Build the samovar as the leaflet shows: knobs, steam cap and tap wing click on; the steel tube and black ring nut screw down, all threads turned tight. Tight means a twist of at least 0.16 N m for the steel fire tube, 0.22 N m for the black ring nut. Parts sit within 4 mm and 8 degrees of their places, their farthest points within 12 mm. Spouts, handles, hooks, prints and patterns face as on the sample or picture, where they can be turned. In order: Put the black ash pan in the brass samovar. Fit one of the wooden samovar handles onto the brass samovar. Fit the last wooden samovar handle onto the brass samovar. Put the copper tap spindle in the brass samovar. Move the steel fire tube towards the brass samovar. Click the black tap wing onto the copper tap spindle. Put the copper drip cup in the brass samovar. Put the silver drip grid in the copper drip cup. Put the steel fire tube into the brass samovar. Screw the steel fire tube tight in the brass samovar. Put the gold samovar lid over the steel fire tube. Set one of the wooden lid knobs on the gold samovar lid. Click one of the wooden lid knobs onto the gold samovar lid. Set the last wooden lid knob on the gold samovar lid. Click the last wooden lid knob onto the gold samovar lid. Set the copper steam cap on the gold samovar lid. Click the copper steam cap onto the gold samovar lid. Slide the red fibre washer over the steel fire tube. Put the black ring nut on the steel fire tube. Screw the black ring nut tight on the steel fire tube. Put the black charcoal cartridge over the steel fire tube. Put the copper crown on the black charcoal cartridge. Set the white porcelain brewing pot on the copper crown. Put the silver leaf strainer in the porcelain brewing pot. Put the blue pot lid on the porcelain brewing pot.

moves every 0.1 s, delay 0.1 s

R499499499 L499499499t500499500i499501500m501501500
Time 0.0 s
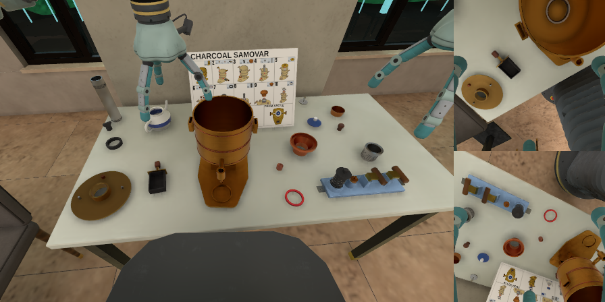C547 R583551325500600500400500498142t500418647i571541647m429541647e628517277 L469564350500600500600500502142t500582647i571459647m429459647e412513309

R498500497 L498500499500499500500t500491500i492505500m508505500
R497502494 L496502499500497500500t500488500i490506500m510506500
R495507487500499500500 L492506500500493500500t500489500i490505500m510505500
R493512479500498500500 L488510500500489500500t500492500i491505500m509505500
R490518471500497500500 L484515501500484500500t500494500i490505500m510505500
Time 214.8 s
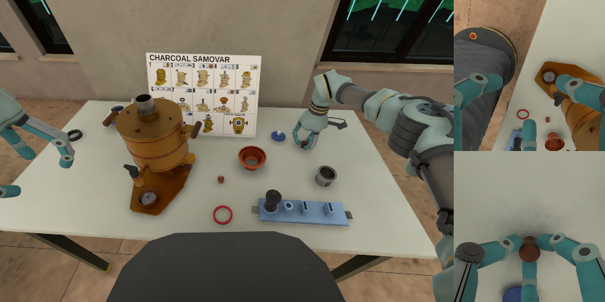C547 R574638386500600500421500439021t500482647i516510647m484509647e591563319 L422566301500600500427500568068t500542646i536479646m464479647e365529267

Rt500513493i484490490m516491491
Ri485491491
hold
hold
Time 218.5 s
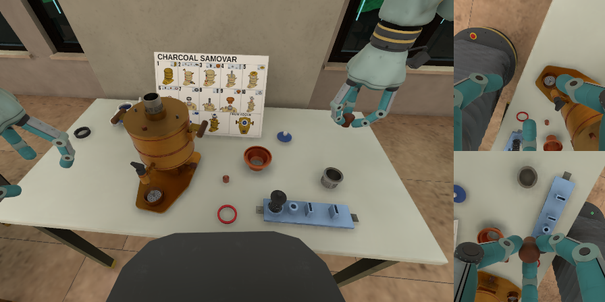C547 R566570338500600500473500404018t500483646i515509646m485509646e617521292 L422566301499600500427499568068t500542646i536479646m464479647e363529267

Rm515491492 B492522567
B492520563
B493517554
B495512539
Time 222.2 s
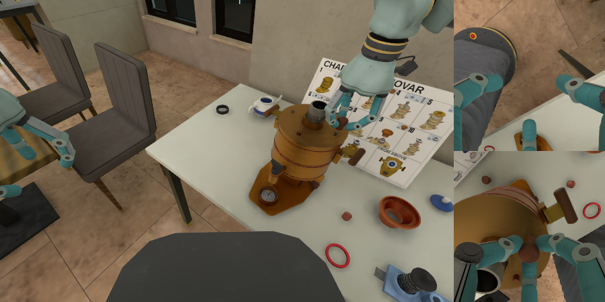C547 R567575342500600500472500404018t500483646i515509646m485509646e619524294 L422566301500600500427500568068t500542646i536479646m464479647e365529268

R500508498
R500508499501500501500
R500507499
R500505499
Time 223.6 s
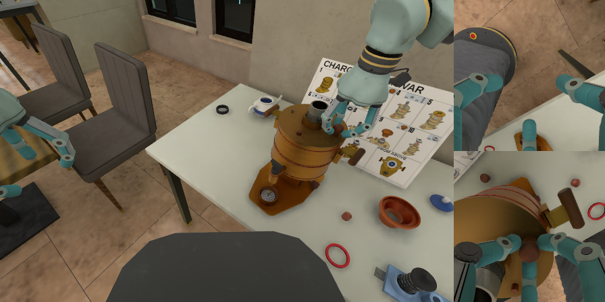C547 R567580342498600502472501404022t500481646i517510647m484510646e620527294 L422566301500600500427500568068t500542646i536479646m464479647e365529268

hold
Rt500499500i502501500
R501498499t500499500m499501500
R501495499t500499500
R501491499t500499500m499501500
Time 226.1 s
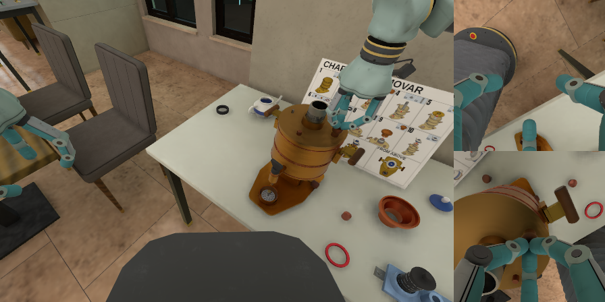C547 R566576342499600501472501404002t500490646i509504645m493504646e619525295 L422566302500600500427500568068t500542646i536479646m464479647e365529268

R502517500i500502501m499500501
Rt500506497i494498498m506497497
Rt500508496i493497497m507496496
R502517500i492497497m508495496
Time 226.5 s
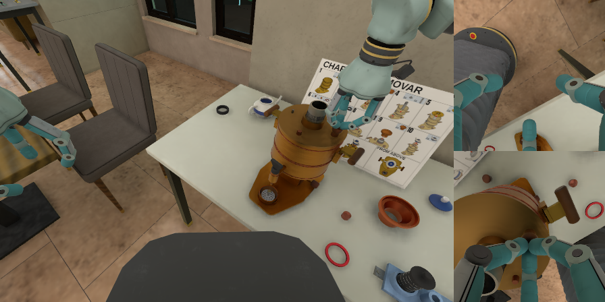C547 R567576343499600502472501404000t500490646i507503643m494504644e620525296 L422566302500600500427500568068t500542646i536479646m464479647e365529269

Rt500508496i493497497m508495497
R501514498t500508496i492497497m508495497
R501512498t500509495i491496496m509495496
R502508498t500510495m510494495
R502501498t500511495i489495495m511494495
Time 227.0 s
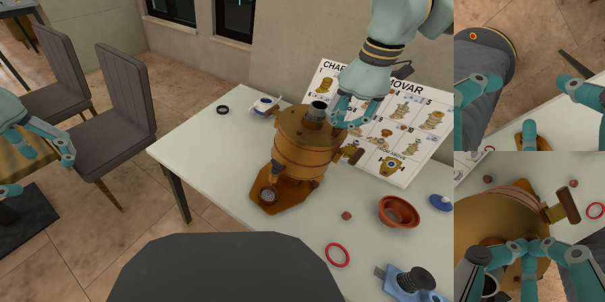C547 R567577343499600502472502404000t500491645i506502643m495503643e619525296 L422566302500600500427500568068t500542646i536479646m464479647e365529269

R502492499t500512494i488495494m512493494
R502482500t500512493i487494492m513493492
R503473502t500513493i486493491m514492490
R506472506t500498501i503503503m496502503
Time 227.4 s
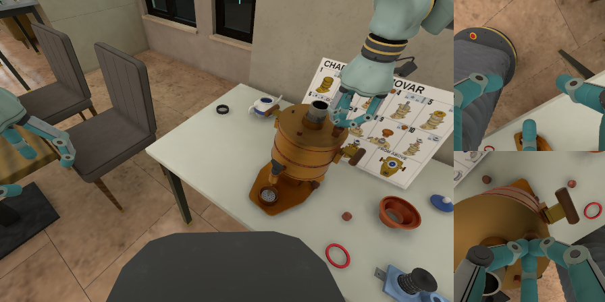C547 R567575342499600500472500404000t500492645i506502644m495503644e619524294 L422566302500600500427500568068t500542646i536479646m464479647e365529268

R510478512501500500500
R514488518m497502502
R517496522501501501500t500495500i504503501m495503501
R520503523501502502500t500487500i511507500m488507500
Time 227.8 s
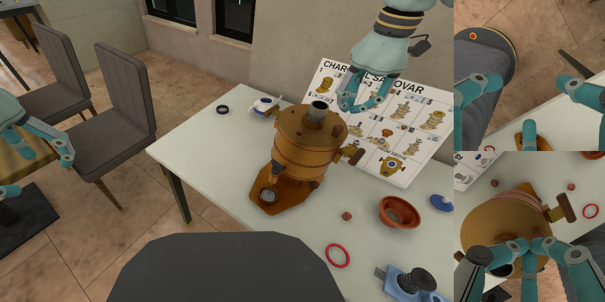C547 R570566347499600501472501404003t500490646i509505646m492504646e617519294 L422566301500600500427500568068t500542646i536479646m464479647e365529268

R523508524502504502500t500485500i513508500m487508500
R526513525502507503500i510506500
R527517527502510505500
R528522530503513506500
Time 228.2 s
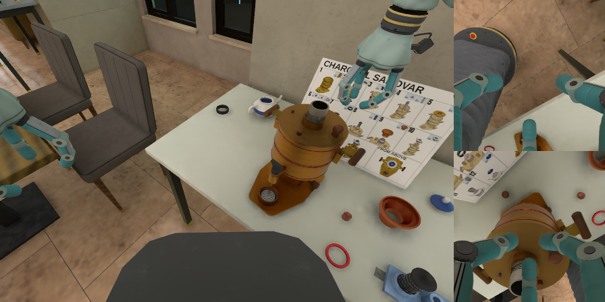C547 R577569356496600502468501405030t500476646i520512646m480511646e617522295 L422566301500600500427500568068t500542646i536479646m464479647e365529268

R527526532503516507500
R523533533503518508500
R517539532502519508500
R508546528501519508500
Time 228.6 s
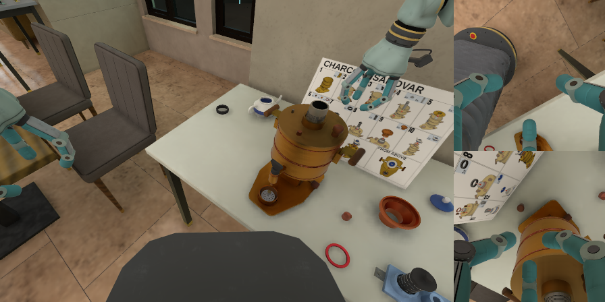C547 R587578368488599507451500413035t500474646i522513646m478513647e618530298 L422566301500600500427500568068t500542646i536479646m464479647e365529267

R499551523501519508500
R491556515500518507500
R486557508500515506500
R484555503500510504500
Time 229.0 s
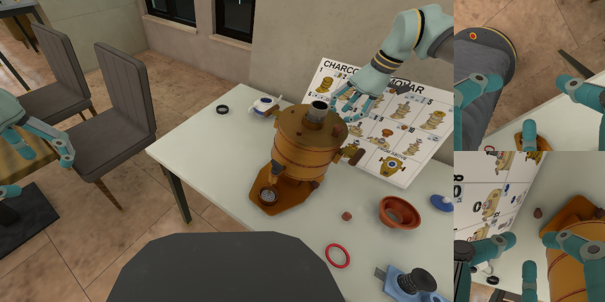C547 R588597377481598511432494427035t500474646i522513646m478513647e617542302 L422566301500600500427500568068t500542646i536479646m464479647e365529267

R484551499500506502500
R487543498500503501500
R489533497
R493521498500501500500
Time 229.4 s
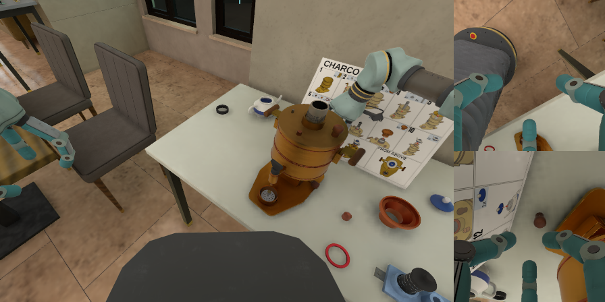C547 R582616378478597512425491435035t500474646i522513646m478513647e616554304 L422566301500600500427500568068t500542646i536479646m464479647e365529267

R496512498
hold
R500501498
hold
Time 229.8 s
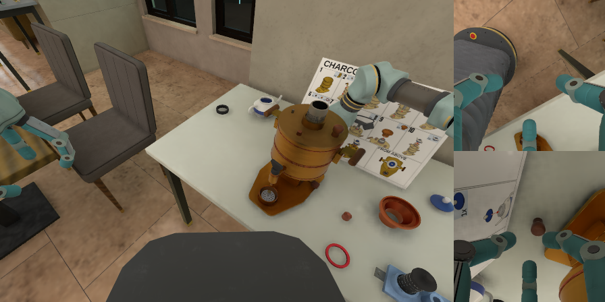C547 R580623378478597512424491435035t500474646i522513646m478513647e615557304 L422566301500600500427500568068t500542646i536479646m464479647e365529267

hold
hold
R498502499
R497507498500499500500
R494515497
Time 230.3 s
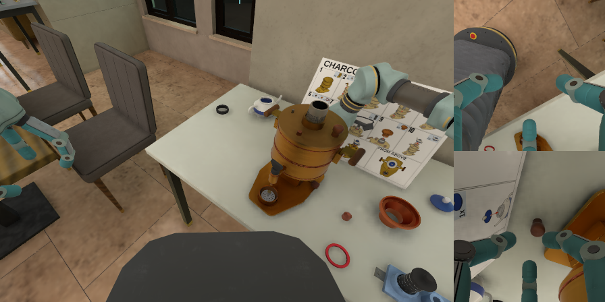C547 R580624378478597512424491435035t500474646i522513646m478513647e615557304 L422566301500600500427500568068t500542646i536479646m464479647e365529267

R493520496
R492522496
R493520497
R494517497
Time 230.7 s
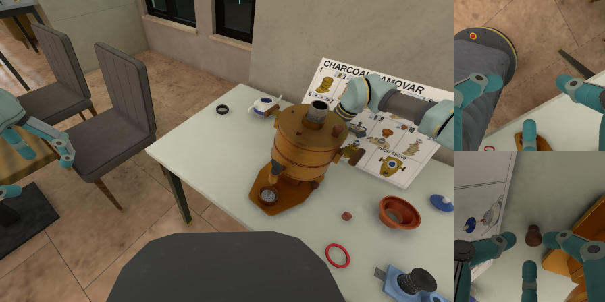C547 R577631377478597511425491435035t500474646i522513646m478513647e615561304 L422566301500600500427500568068t500542646i536479646m464479647e365529267

R495514497
R496510498
R497507498
hold
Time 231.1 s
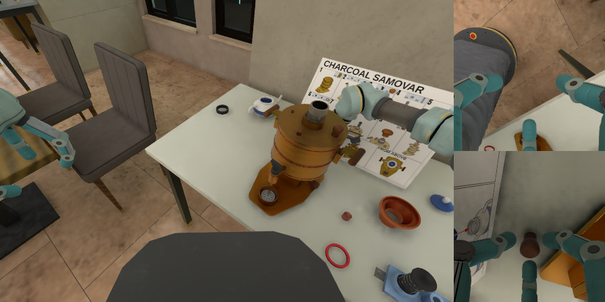C547 R576636376478597511425490435035t500474646i522513646m478513647e614564305 L422566301500600500427500568068t500542646i536479646m464479647e365529267

R499501498500500499500
hold
Rt500504500i497498500m503498500
Rt500505500i496498500m504497500
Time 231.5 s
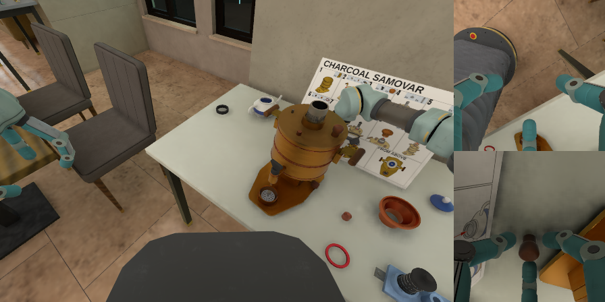C547 R576637376478597510425490434034t500474646i522513646m478513647e613565305 L422566301500600500427500568068t500542646i536479646m464479647e365529267

Ri496498500
Rt500505500i496498500m504497500
Rt500505500i496497500m504498500
Rt500505500i496497500m505498500
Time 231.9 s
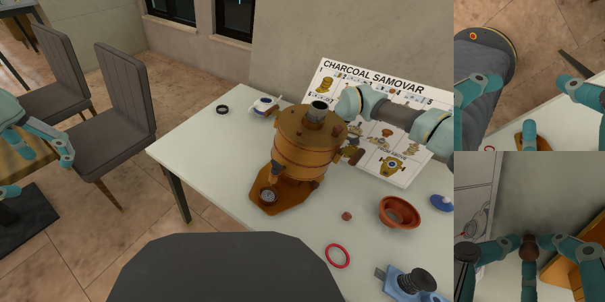C547 R576637376478597510425490434023t500481646i517510647m483510647e613565305 L422566301500600500427500568068t500542646i536479646m464479647e365529267

Rt500499500i498499500m501500500
Rt500504498i494497497m507496497
Rt500509495i488493493m512492493
Rt500514493i484491490m517490490
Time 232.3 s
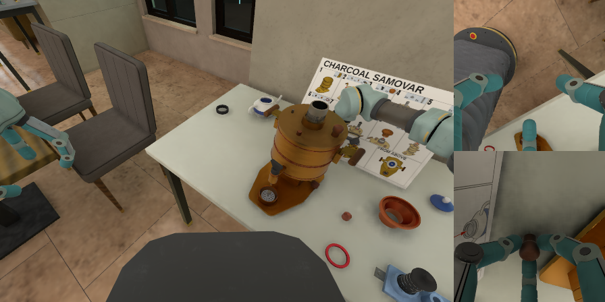C547 R576637376478597511425490434020t500482646i516509647m484509647e613565305 L422566301500600500427500568068t500542646i536479646m464479647e365529267

Rt500513494
Ri485492492
hold
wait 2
R498499499
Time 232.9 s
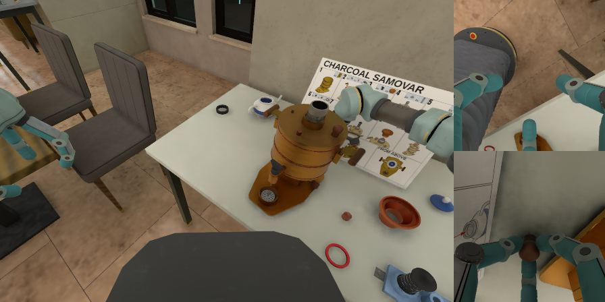C547 R576637376478597510425490434018t500483646i515509646m485508646e613565305 L422566301500600500427500568068t500542646i536479646m464479647e365529267

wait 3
R499497499
R500495499
R501491499
R503486500
R505479500
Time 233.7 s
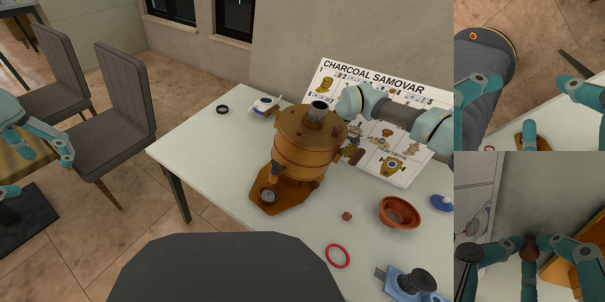C547 R576636376478597511425490434018t500483646i515509646m485508646e613564305 L422566301500600500427500568068t500542646i536479646m464479647e365529267

R507474501
R509468501500499499500
R511462502
R512454503500497500500
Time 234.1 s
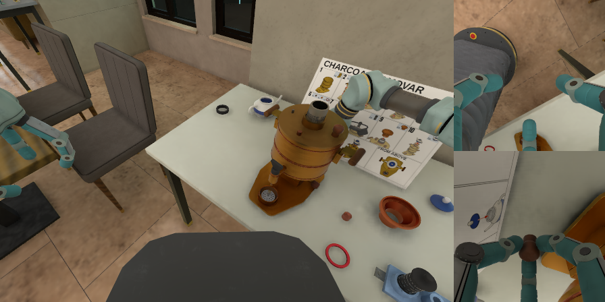C547 R578628377478597511425491434018t500483646i515509646m485508646e615560304 L422566301500600500427500568068t500542646i536479646m464479647e365529267

R512448504500495500500
R509443505500493499500
R505440505500492499500
R498439506501492499500
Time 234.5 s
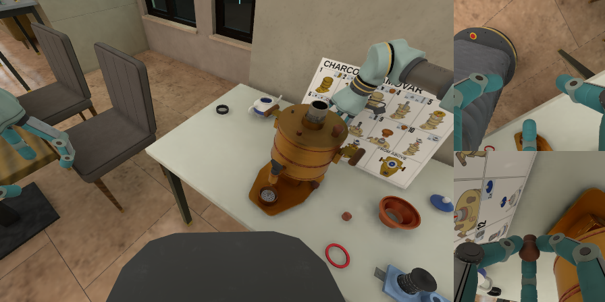C547 R583608379478597510430491429018t500483646i515509646m485508646e615550305 L422566301500600500427500568068t500542646i536479646m464479647e365529267

R491440506500492499500
R481445506500492499500
R471449506500492499500
R461457505500492500500
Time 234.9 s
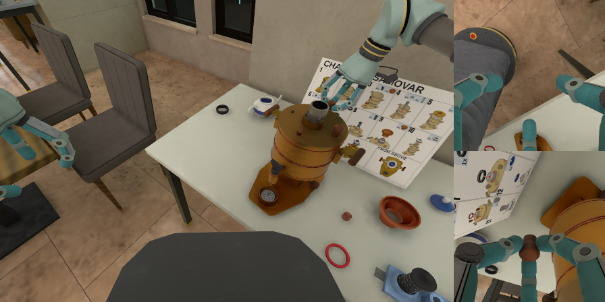C547 R578587381478597508437492423018t500483646i515509646m485508646e609538308 L422566301500600500427500568068t500542646i536479646m464479647e365529267

R453464503500492500500
R447472500500492500500
R443477497500492500500
R441482493500492500500
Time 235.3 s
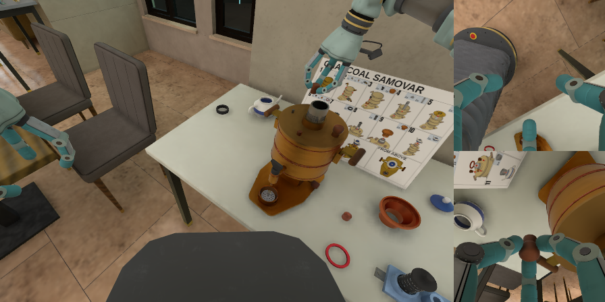C547 R564576383478597506444492417018t500483646i515509646m485508646e599530313 L422566301500600500427500568068t500542646i536479646m464479647e365529267

R441485490500492500500
R441488486500492500500
R442489484500492501500
R442491481500492501500
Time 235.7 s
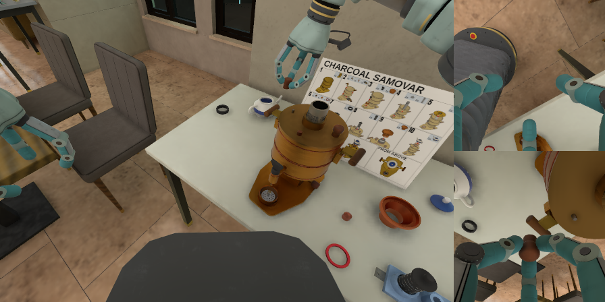C547 R540570379478598503454492411018t500483646i515509646m485508646e588526316 L422566301500600500427500568068t500542646i536479646m464479647e365529267

R443493479500492501500
R443493478500492501500
R444493477500492501500
R444493476500493501500
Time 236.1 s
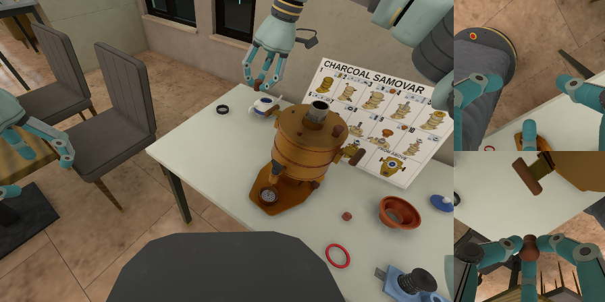C547 R518567372477597501464492407018t500483646i515509646m485508646e579524319 L422566301500600500427500568068t500542646i536479646m464479647e365529267

R444492475500494501500
R445491475
R446488477500498501500
R451487480
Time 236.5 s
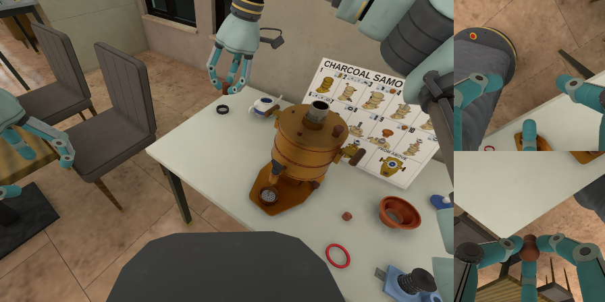C547 R498565363477597499470492405018t500483646i515509646m485508646e568522321 L422566301500600500427500568068t500542646i536479646m464479647e365529267

R457486483499499501500
R469488488
R481491492
R492495496
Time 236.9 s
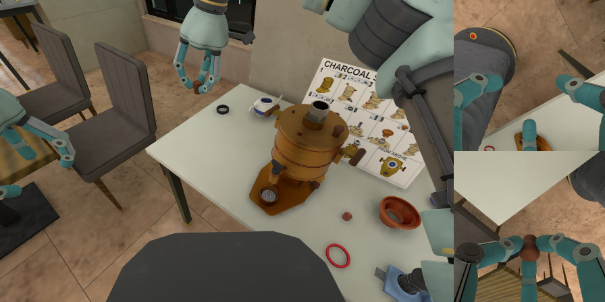C547 R483560358476597498471491405018t500483646i515509646m485508646e555519321 L422566301500600500427500568068t500542646i536479646m464479647e365529268

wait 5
R502499499
hold
hold
hold
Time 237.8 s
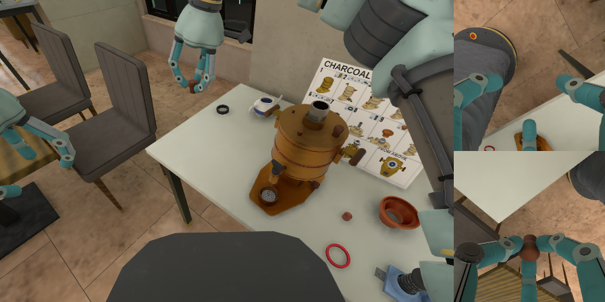C547 R481560357476597498471491405018t500483646i515509646m485508646e553519321 L422566301500600500427500568068t500542646i536479646m464479647e365529267

hold
B501502495
B502507485
B504513473
B506518463
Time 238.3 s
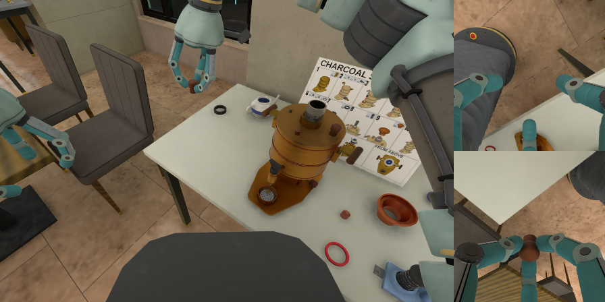C547 R481560358476597498471491405018t500483646i515509646m485508646e552519321 L422566301500600500427500568068t500542646i536479646m464479647e365529266

R500499499 B508522453
B509526444
B511529435
B512532429
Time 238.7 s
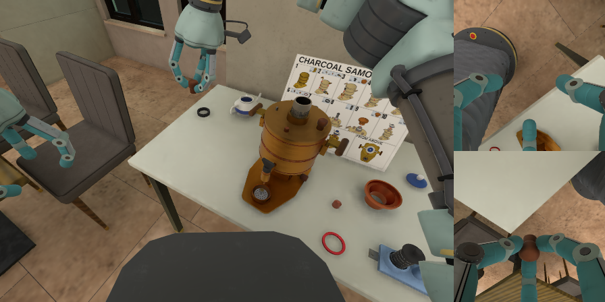C547 R481560358476597498471491405018t500483646i515509646m485508646e552519322 L422566301500600500427500568068t500542646i536479646m464479647e366529264

B514535423
B514537420
R500499499 B515538417
B515538416
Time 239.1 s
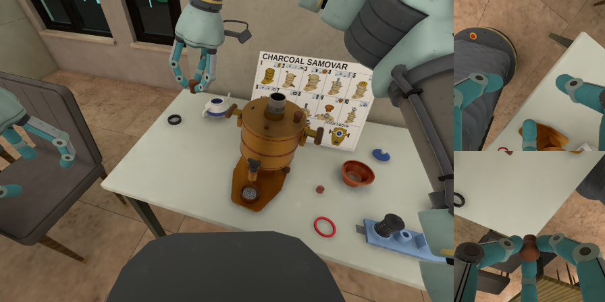C547 R481560358476597498471491405018t500483646i515509646m485508646e552519322 L422566301500600500427500568068t500542646i536479646m464479647e366529263

B515537416
B514536419
B514535423
B513533428
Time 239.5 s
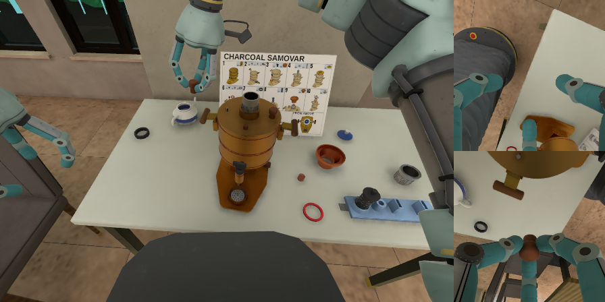C547 R482560358476597498471491405018t500483646i515509646m485508646e554519321 L423566301500600500427500568068t500542646i536479646m464479647e366529268

B511530435
B509526443
B508522452
B506518461
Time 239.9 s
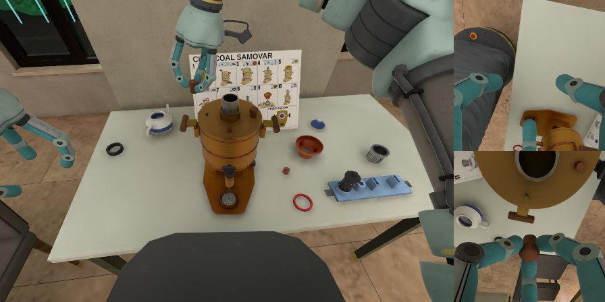C547 R482560357476597498471491405018t500483646i515509646m485508646e553519321 L423566301500600500427500568068t500542646i536479646m464479647e366529265

B504513472
B503508483
hold
hold
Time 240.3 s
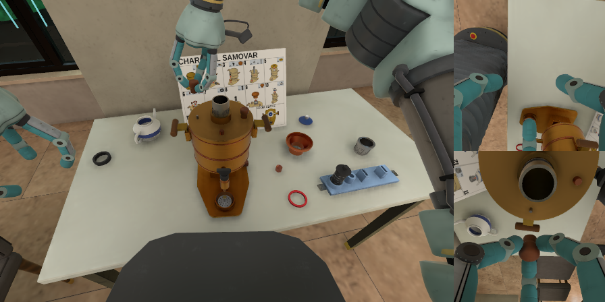C547 R482560357476597498471491405018t500483646i515509646m485508646e554519320 L423566301500600500427500568068t500542646i536479646m464479647e366529267

hold
hold
hold
hold
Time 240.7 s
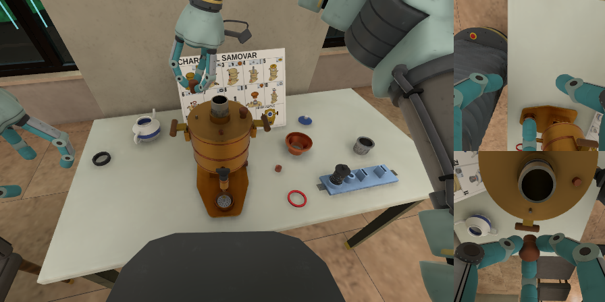C547 R481560357476597498471491405018t500483646i515509646m485508646e553519321 L422566301500600500427500568068t500542646i536479646m464479647e365529268

hold
hold
R501503498
R501509498
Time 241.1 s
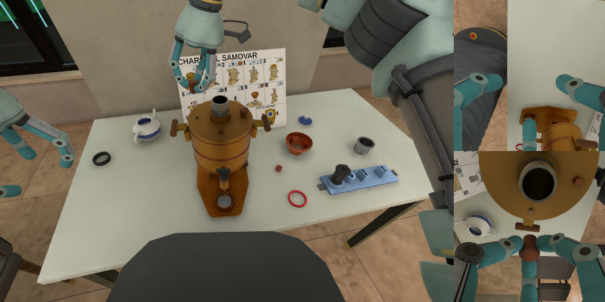C547 R481560357476597498471491405018t500483646i515509646m485508646e553519321 L422566301500600500427500568068t500542646i536479646m464479647e365529267

R500517498
R501523498
R501526498
R501525498
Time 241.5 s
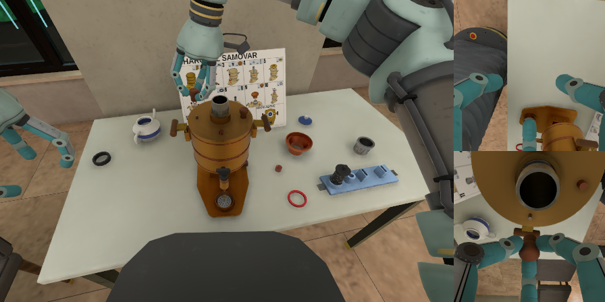C547 R481567357476597498471491405018t500483646i515509646m485508646e554522322 L422566301500600500427500568068t500542646i536479646m464479647e365529268

R501518498
R501511498
R501504498
hold
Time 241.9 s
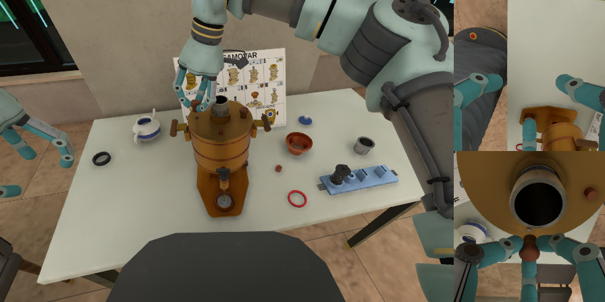C547 R481573357476597498471491405018t500483646i515509646m485508646e556527323 L422566301500600500427500568068t500542646i536479646m464479647e365529267

hold
R501500499
R501501499501500501500
R501504500
R501506500502500501500t500511495i486491493m516490491
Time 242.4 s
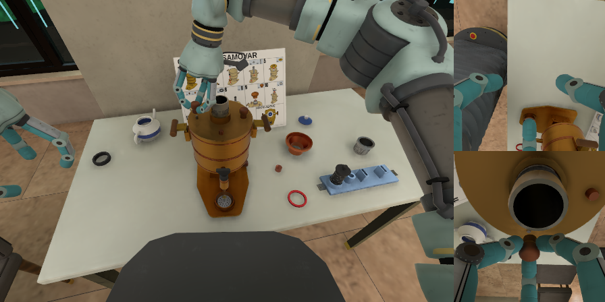C547 R481574357475597498471491405018t500483646i515509646m485508646e556528324 L422566301500600500427500568068t500542646i536479646m464479647e365529267

R501508500
R501508499501500501500
R501508499
R501507499
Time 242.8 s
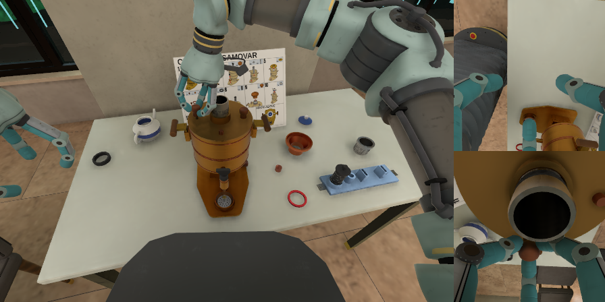C547 R481577357475597500471492405018t500483646i515508646m485508646e557530324 L422566301500600500427500568068t500542646i536479646m464479647e365529267

R501505499
R501503499
R501502499
hold
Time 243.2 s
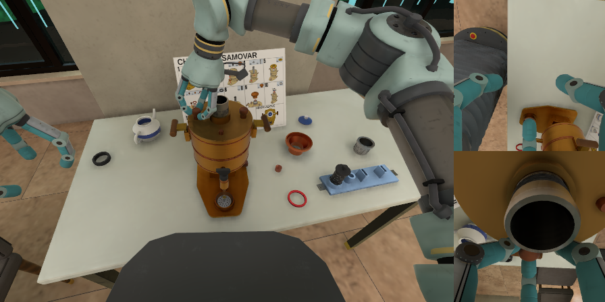C547 R481579357474597500471492405018t500483646i515508646m485508646e558531325 L422566301500600500427500568068t500542646i536479646m464479647e365529267

hold
Rt500509496i489494494m512493493
R501499499t500503499i496498498m504497498
Rt500499500i501500500m499500500
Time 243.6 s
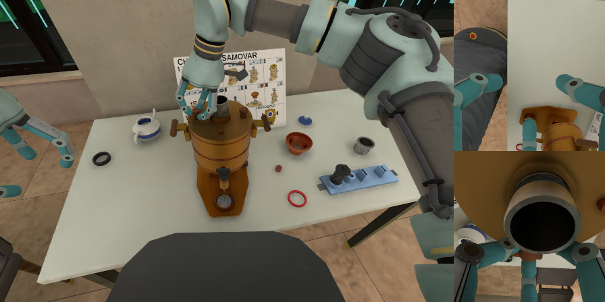C547 R481580358474597500471492405018t500483646i515508646m485508646e558532325 L422566301500600500427500568068t500542646i536479646m464479647e365529268

Rt500498500i502501500m498501500
Rt500497500i503501500m498501500
Rt500497500i503501500m498501500
Ri502501500
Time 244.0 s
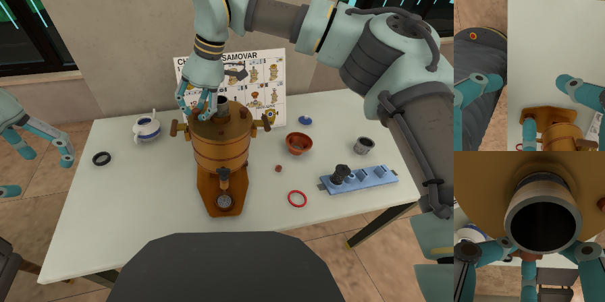C547 R481580358474597500471492405024t500480646i518509646m482509646e558532325 L422566301500600500427500568068t500542646i536479646m464479647e365529267

Ri502501500m498501500
R501497498t500499500i501501500m499501500
R501494498t500499500i501501500m499501500
R501491499
R501487499t500499500i500501500
